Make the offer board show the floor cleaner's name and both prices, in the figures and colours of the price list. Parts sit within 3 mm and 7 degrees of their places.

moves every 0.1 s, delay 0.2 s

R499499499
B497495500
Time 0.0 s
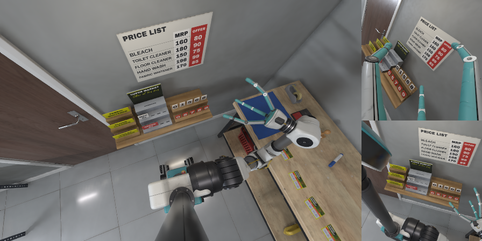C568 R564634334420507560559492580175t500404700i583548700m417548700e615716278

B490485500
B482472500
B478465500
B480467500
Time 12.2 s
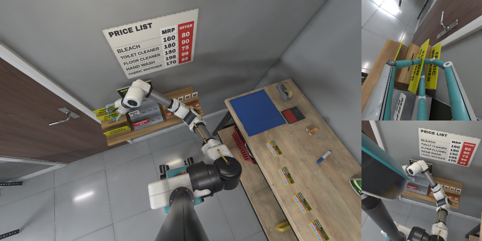C568 R395696346428569499483483597000t500493698i503504699m496504699e520695338

R555485538e539496511
R556488538499499499500e539497509
R555489538t500524489m535480478
R552491536499500499500
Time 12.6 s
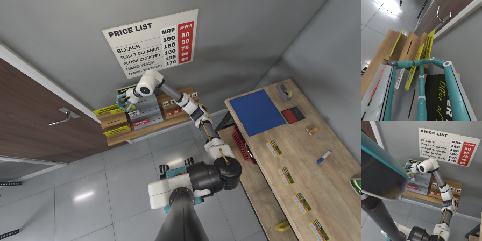C568 R412690358428570498482484597000t500498696i503502699m496502699e531694342

R497499497500500500500t500493504i499499501m501499501e499500500
Rt500496504m502498501
R472503479t500498503m502498500
Rt500503501
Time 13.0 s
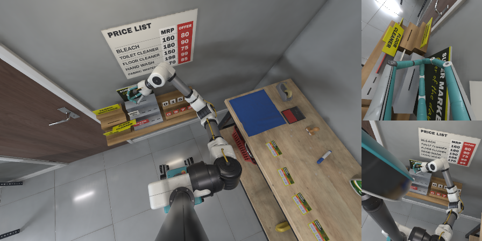C568 R421688365428570497482485597000t500495698i505503701m495503700e540692344

Rt500505498i489494495m511494495
Rt500517493i474486487m525485487
Rt500527486i462478477m537478477
R500500495501500500500t500523489i467481480m533481480
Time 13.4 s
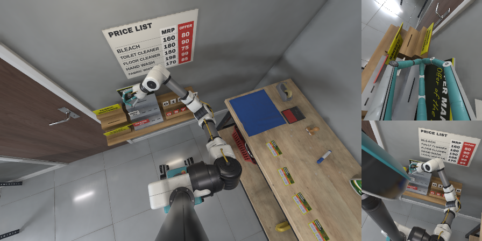C568 R418689362428570498482485597000t500495699i505503701m496503700e537693344

R501501487504499499500t500508495i484490490m516490490
R503502477507498498500t500491501i504501497m496501497
R505503465510497497500t500486502i511506499m489506499
R507505456512497496500m490506501e507505498
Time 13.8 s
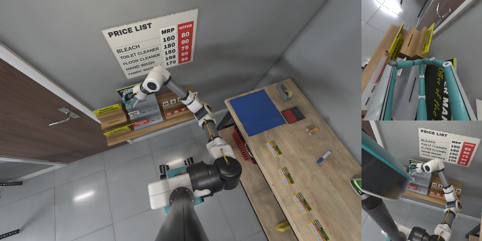C568 R418689360429570499482483597000t500495697i504502699m496502699e537693343

R508506450514496496500e505505498
R508509448515496496500
R507514449516496496500
R504522455515496496500
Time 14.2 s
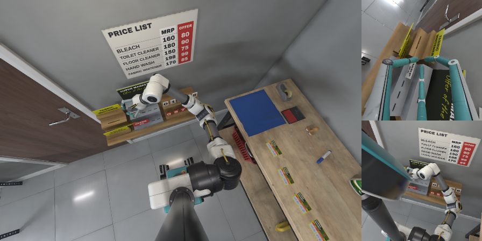C568 R421691348431572506478470593021t500483699i515508699m486508699e539695343

R500531465515496496500
R497537477513496496500e503513493
R495537489510497497500e505515492
R495532496e506514492
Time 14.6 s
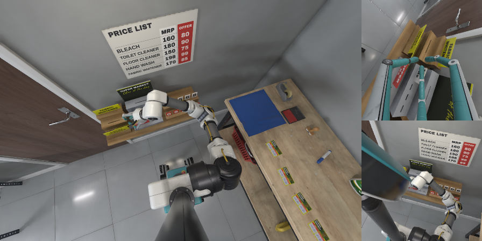C568 R422699335434573516472456585021t500483699i515508699m486508699e540696343

R495525500e506512493
R497518501501500499500
hold
hold
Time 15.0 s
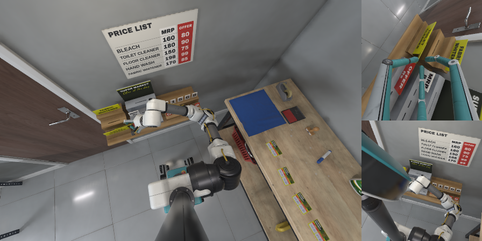C568 R421709334435573520470451582021t500483699i515508699m486508699e542701340

R499501499
hold
hold
hold
hold
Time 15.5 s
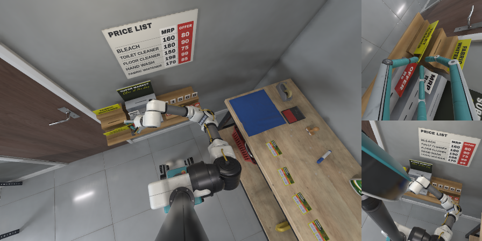C568 R421711334435573520469451581021t500483699i515508699m486508699e542702340

R498503500501500500500
R496508501502500501500
R495512502502501501500
R494513502
R493512503
R493512504
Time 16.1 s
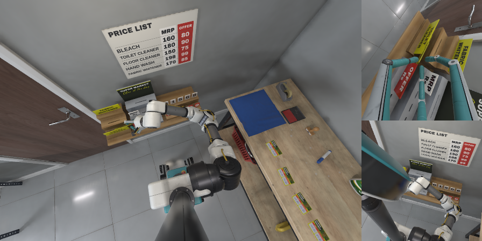C568 R420713335435573521470449581021t500483699i515508699m486508699e543703339

R493511504
R493511504
hold
R497504501
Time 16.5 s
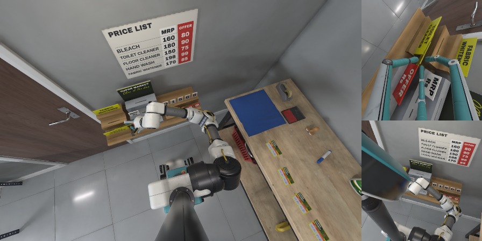C568 R418717336435572522471449581021t500483699i515508699m486508699e543704338

hold
hold
R499499499
hold
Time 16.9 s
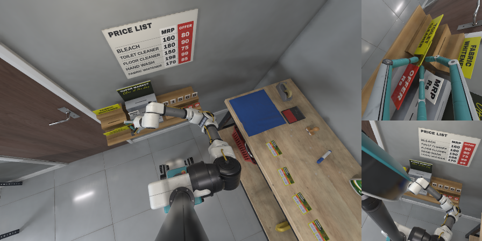C568 R417719337435572522471449581021t500483699i515508699m486508699e543705338

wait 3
R499499499
hold
hold
Rt500504500i497498500m504498500
hold
Rt500504500i496498500m504498500
Rt500504500i496498500m504498500
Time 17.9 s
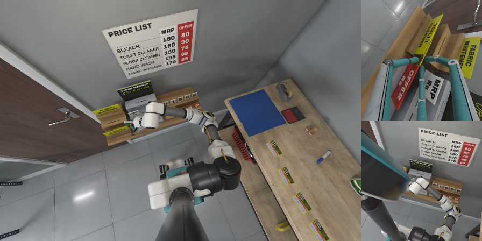C568 R417719337435572522471449581017t500485699i513507699m488507699e543705338

Rt500504500m504498500
Rt500504500i496498500m504498500
Rt500499500m504497500
Rt500499500i496498500m504497500
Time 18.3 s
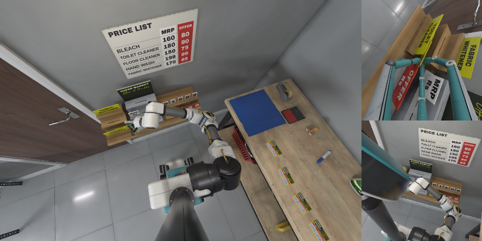C568 R417719337435572522471449581007t500490699i509505699m492505700e543705338

Rt500501500i500499500m501499500
Rt500513495i487492494m513492493
R499499498t500524490i474485486m527484485
Rt500531485i464479478m536478477
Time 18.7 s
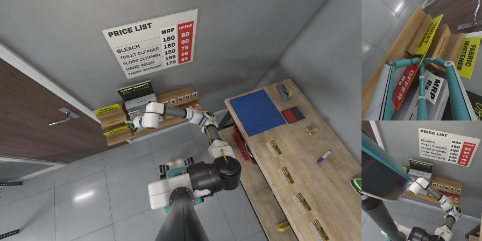C568 R417719338435572522471449581003t500489700i506504699m495504700e543705338

hold
R499499499
Rt500528487
hold
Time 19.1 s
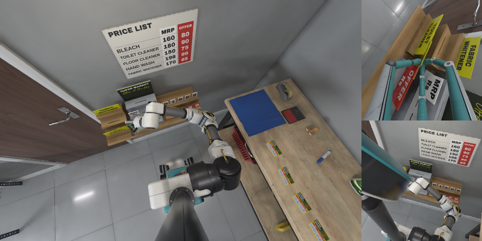C568 R416719337435572522471449581000t500493698i504503698m497504698e543705338

R499497499
R499493499
R499489498e497497501
R500486498e496496502
R500484497
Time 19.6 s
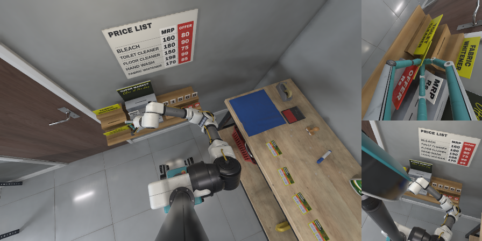C568 R416719337435572522471449581000t500493698i504503698m497504698e542704338

R500482496
R500478495
R501472493
R501468492
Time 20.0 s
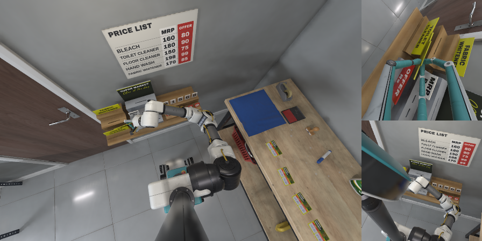C568 R417714337435573522471449581000t500493698i504503698m497504698e541703339

R502466492e489484508
R501467493e489485507
R501471495e490486506
R500478496e493489504
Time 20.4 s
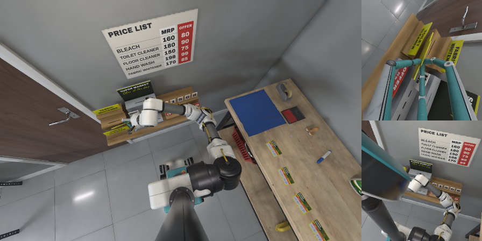C568 R417705335435572522471449581000t500493698i504503698m497504698e538698342

R500487497
hold
hold
hold
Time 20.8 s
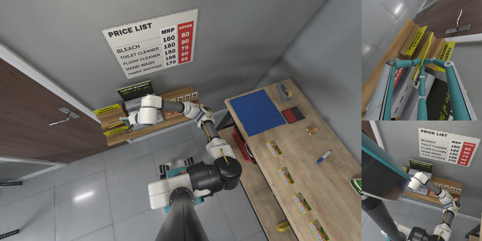C568 R418697334435572522471449581000t500493698i504503698m497504698e535694343

R499499499498502501500
R499498499494505502500
R498498499489509504500
R498497499485512505500
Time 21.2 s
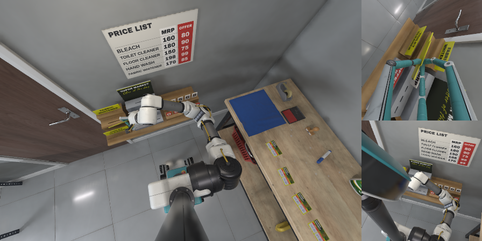C568 R418697334435572522472450582000t500493698i504503698m497504698e534694343

R498496498482514506500
R498495498481515506500
R497494498481515506500e493515490
R496493498481515505500e491514490
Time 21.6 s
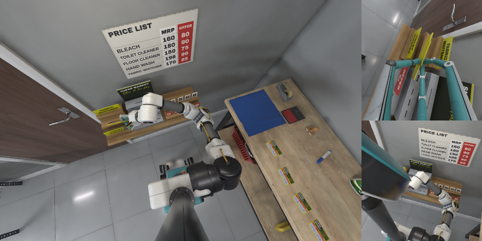C568 R417696334433572519486463592000t500493698i504503698m497504698e534697341

R496493498481515505500e490514490
R496492498481515505500
R496492498481515505500
R495491498481515505500
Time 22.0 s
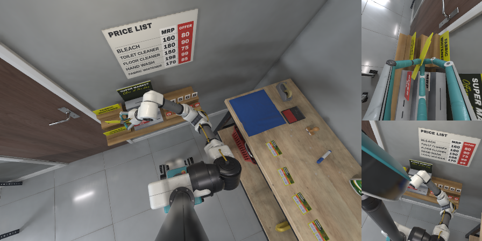C568 R416694333432572514503484599000t500493698i504503698m497504698e531701338

R495491497481515504500
R495491497480515504500
R495490497480515503500e485508489
R495490497480514503500
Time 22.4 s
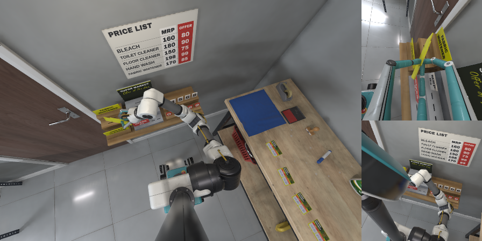C568 R415691333430571510521506598000t500493698i504503698m497504698e527704335

R494490497480514503500
R494490497480514503500e492501497
R494490497480515503500e496496502
R495490498480515502500
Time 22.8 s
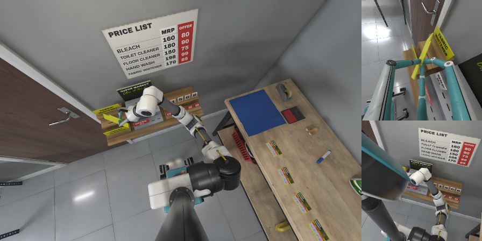C568 R413688332429570505535529589000t500493698i504503698m497504698e522706332

R495490498480514502500
R495490497480514502500e494498499
R495491497479514501500e498495502
R495491498479514501500e497495502
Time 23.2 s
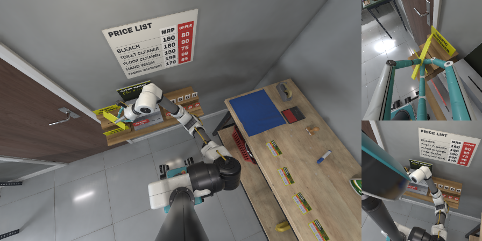C568 R412685331427569501547549573000t500493698i504503698m497504698e520705332

R495491498479514501500e494499498
R495492497480514501500e496498500
R496493497480514500500e499496503
R496493498480514500500e499497502
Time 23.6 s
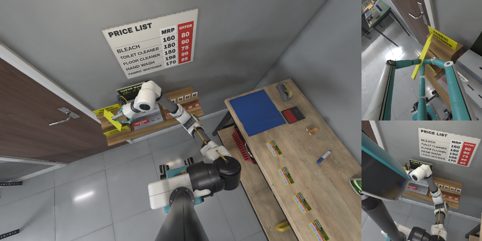C568 R410682331426568496557565551000t500493698i504503698m497504698e518704332

R497493498479513500500
R496494498479513500500e498499499
R497495498479513499500e502498502
R498496499479513499500e502499502
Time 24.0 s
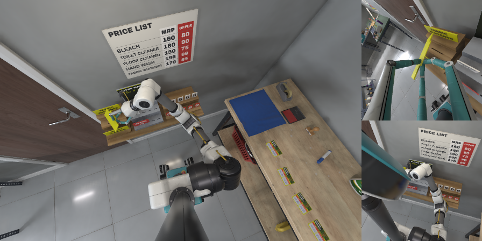C568 R409680330426566492563574526000t500493698i504503698m497504698e517703332

R499497499479514499500e498502498
R499498499479513498500
R498499499479513498500
R499499499479513498500e503501500
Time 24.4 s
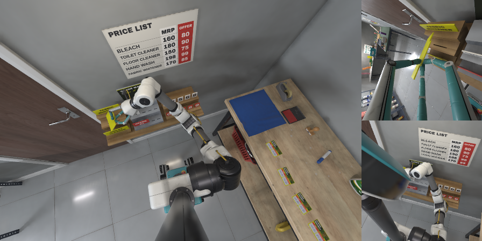C568 R409679330425565488565576498000t500493698i504503698m497504698e517703332

R499500500479513498500
R500500500479513497500
R499500499478513497500
R499499499478512497500
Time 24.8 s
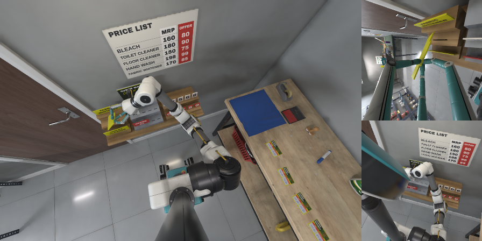C568 R409679330424563484565570471000t500493698i504503698m497504698e517704332

R499500499479512496500e504500502
R500499500479512496500e507498505
R500499500482511496500
R499499499486508497500
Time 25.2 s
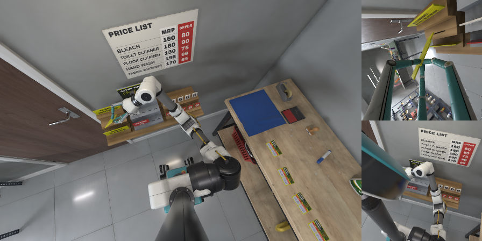C568 R409679330424561479561557446000t500493698i504503698m497504698e516706330

R499499498491505498500
hold
hold
hold
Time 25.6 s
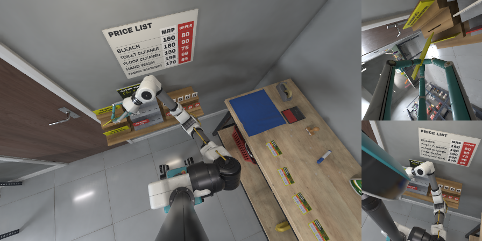C568 R409679329424560476557546432000t500493698i504503698m497504698e517705331

hold
R496500502495503499500
R493500505489506498500
R490501508484509497500
R490501509482510496500
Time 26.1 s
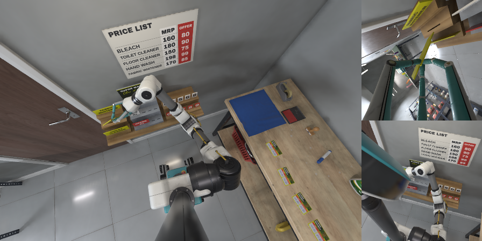C568 R408679330424560476556543430000t500493698i504503698m497504698e517705331

R490501509481511496500
R490501509481511496500e496498499
R490501509481511496500e501497503
R490501510481511496500e502496503
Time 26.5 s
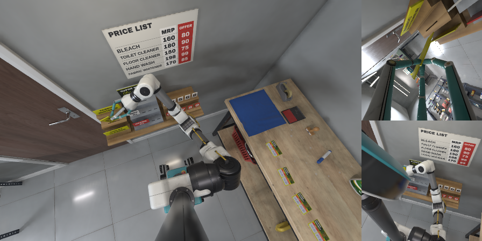C568 R405679333423558472549525417000t500493698i504503698m497504698e514705329

R490502510481511496500e499498501
R490502511483511497500e496500498
R489504514488508498500e494499498
R488506518
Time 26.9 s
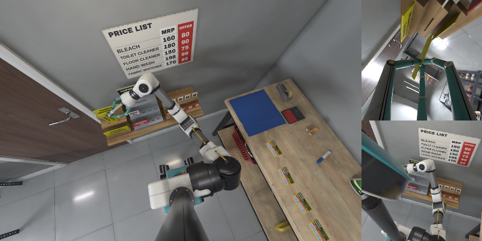C568 R402680336422555469539504408000t500493698i504503698m497504698e514704330

R489511518
R491516515
R495518509
R497517504500500500500
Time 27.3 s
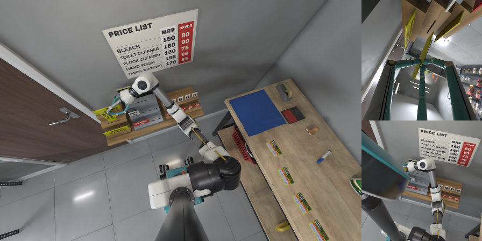C568 R399683342421553469534496406000t500493698i504503698m497504698e512704330

R499512501
R499506499
hold
hold
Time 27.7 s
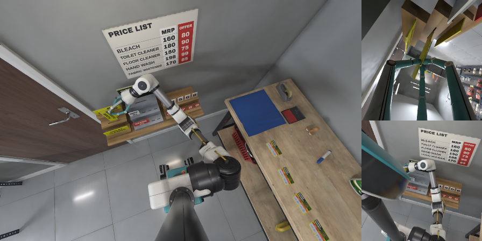C568 R398688344421553469534496406000t500493698i504503698m497504698e513705329

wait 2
R496501497500500499500
R492502496499500499500
R492503496
R494503497
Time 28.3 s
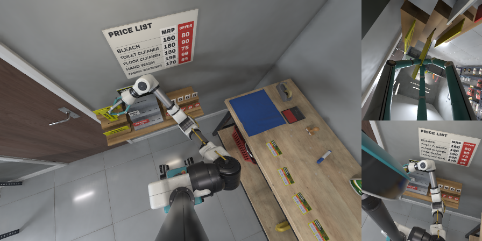C568 R398688344422554469534496406000t500493698i504503698m497504698e513706329

R497502498
hold
hold
hold
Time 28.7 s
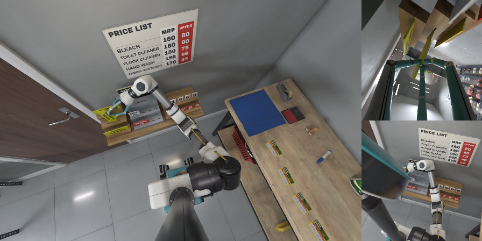C568 R396690344422554468534495406000t500493698i504503698m497504698e512706328

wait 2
R500500498
hold
R500501498
R500502498
R499503498
R499503499
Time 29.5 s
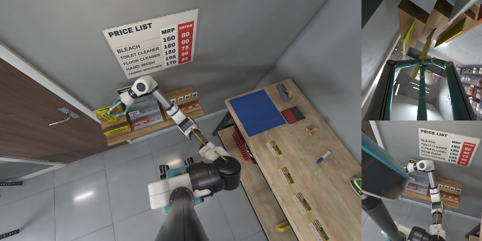C568 R396690343422554468534495406000t500493698i504503698m497504698e512706328

R499503499
R499503499
R500503498
R500503498
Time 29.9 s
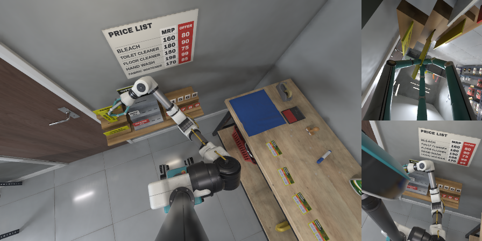C568 R396691343422554468534495406000t500493698i504503698m497504698e513707328

R500503498
R499503499
R499503499
R499503499
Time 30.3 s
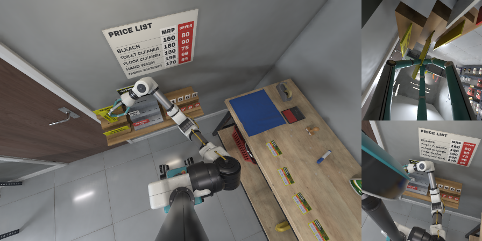C568 R396693343422554468534495406000t500493698i504503698m497504698e513707327

R499503499
R499503498
R499503498
R500503498
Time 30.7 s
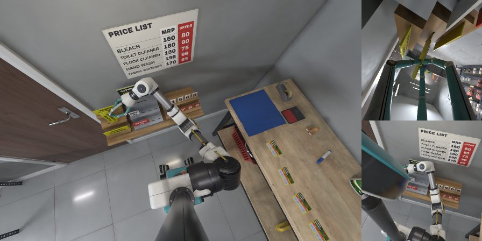C568 R396694343422554468534495406000t500493698i504503698m497504698e513708327

R500503499
R500503499
R499503499
hold
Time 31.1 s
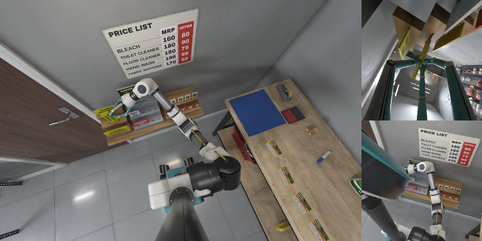C568 R396695343422554468534495406000t500493698i504503698m497504698e514709327

hold
R499501499500500499500t500521491i474484485m527483484
R499500499t500507497i491494496m509494496
R499499499t500499500i501500500m499500500
Rt500499500i501501500m499500500
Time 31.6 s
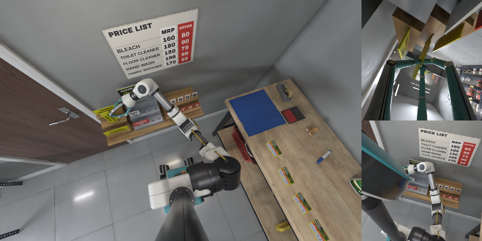C568 R396695343422553468534495406000t500493697i504504698m497504699e514709327

R499499498t500499500i501501500m499501500
R500498498t500499500i501501500m499501500
R503496500t500495500i506503500m494503500
R507493502t500492501i507503500m492503500
R514489505t500494501i506502501m493502500e505498504
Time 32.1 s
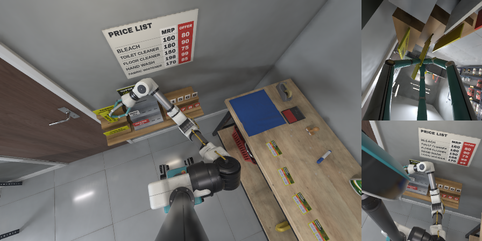C568 R396695343422554468534494406005t500490698i507505699m495506699e514708327

R519485506501500500500t500498501m496501500
R521484506504498500500
R519483504508496500500i501500500
R517484502513493499500
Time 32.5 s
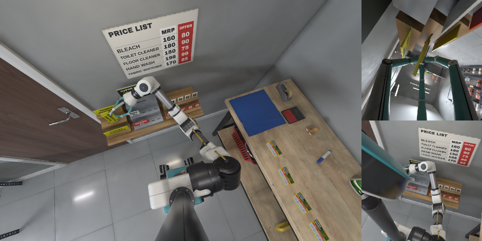C568 R400693345422554468534495406020t500482699i514508699m486509699e515708328

R515485501517491499500
R514486500520489498500
R513486501521488498500
R513487501521488498500
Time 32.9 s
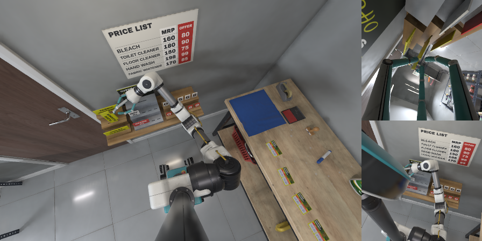C568 R406688346424558471540506408021t500483699i515508699m486509699e518705332

R512487501521487498500
R511488501520487498500e503480513
R510488501520486497500e502479512
R509489501520486497500
